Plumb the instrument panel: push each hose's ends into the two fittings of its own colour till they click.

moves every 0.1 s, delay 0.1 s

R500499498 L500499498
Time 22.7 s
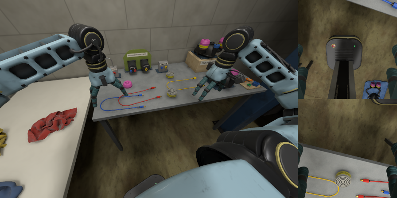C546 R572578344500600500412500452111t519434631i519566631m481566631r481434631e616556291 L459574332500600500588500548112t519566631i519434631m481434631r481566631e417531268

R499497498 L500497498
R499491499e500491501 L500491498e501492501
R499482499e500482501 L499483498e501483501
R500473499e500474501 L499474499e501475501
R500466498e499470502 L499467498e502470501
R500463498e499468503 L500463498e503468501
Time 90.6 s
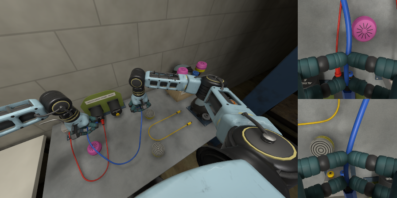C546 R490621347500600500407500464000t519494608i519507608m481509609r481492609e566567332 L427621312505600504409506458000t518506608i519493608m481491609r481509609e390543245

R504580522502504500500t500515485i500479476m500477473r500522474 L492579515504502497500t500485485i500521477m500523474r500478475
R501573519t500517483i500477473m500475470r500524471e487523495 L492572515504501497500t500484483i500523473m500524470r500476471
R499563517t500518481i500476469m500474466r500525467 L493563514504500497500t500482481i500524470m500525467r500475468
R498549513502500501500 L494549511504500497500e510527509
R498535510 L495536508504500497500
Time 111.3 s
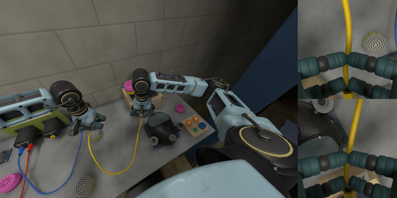C546 R494606331500600499401500486000t519494608i519507608m481508609r481492609e568566332 L437606310499600501401500484000t519506608i519493608m481491608r481508609e393535248

R491496511501471500500e490492504 L490496482499472500500
R494497509501479500500e493496502 L490498485499480500500
Re496499501 L493499490
Rt500516483i500477473m500476471r500524471 Lt500484484i500522474m500524472r500477472
R500500500t500514486i500479478m500478476r500522476 L499500497500498500500t500486487i500520478m500522477r500479477
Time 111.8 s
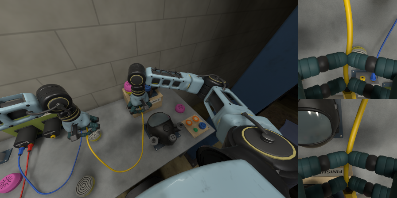C546 R491605335500600499412500453000t519494608i519507608m481508609r481492609e566564333 L434605304500600500412500453000t519506607i519493608m481491608r481508609e391533243

Rt500512489i500482483m500481481r500519481 Lt500488490i500518483m500519482r500481482
Rt500510492i500485487m500484485r500516485 L500499499t500490492i500515487m500516486r500484486
Rt500509493i500486489m500485487r500515487 Lt500491493i500514488m500515487r500485487
Lm500515487
Ri500486488
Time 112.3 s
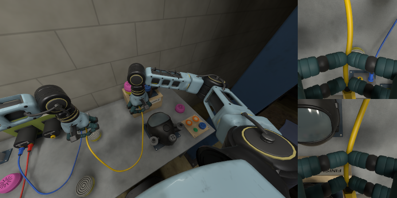C546 R490605335500600500412500453000t519494608i519507608m481509609r481491609e566564333 L433605304500600500412500452000t519506608i519493608m481491609r481508609e390533242

Li500514488 B500504500
B502515500
B504529500
B505542500
B506549501
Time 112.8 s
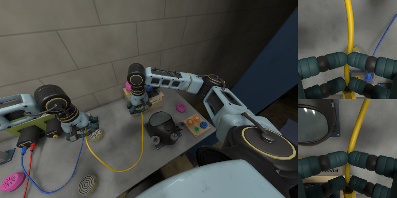C546 R489605335499600499412499453000t519494608i519507608m481509609r481491609e560564331 L432604303499600500412499452000t519506608i519493608m481491609r481508609e385533240

B506550501
B506544501
B504533500
B502518500
hold
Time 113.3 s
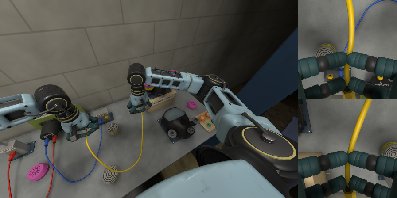C546 R492605335501600500412501453000t519494608i519507608m481509609r481491609e568564333 L435605304500600500412501452000t519506608i519493608m481491609r481508609e393533244

B500500500
hold
R498499499500499500500 B500502500
B501503500
B501504500
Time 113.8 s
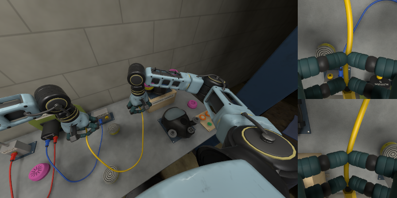C546 R490605335500600500412500452000t519494608i519507608m481509609r481491609e564564332 L433605304499600500412500452000t519506608i519493608m481491609r481508609e389533242

B501505500
B500506500
B500506500
R501499498 B501506500
B501506500
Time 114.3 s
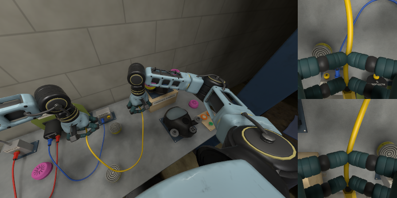C546 R490605335500600500412500452000t519494608i519507608m481509609r481491609e565564333 L433605304500600500412500452000t519506608i519493608m481491609r481508609e390533242

B501507500
B501508501
B501508500
B501509500
B501509500
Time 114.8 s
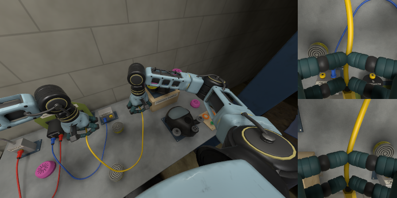C546 R491605335500600500412500452000t519494608i519507608m481509609r481491609e565564333 L434605304500600500412500452000t519506608i519493608m481491609r481508609e390533242

B501510500
L500500499 B501510500
B502510500
B502510500
B501511500
